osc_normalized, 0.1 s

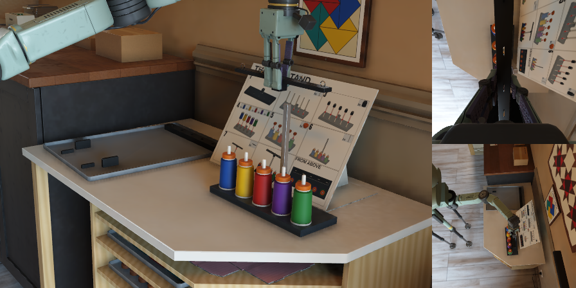R 733 -386 298, 0 0 -100, 100 -10 0, 23. Base. Camera -231 -1182 538, 67 68 -30, 72 -69 2

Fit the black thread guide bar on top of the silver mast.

[0.000, 0.000, 0.000, 0.000, 0.000, 0.000, 0.99, 0.000, 0.000, 0.000]
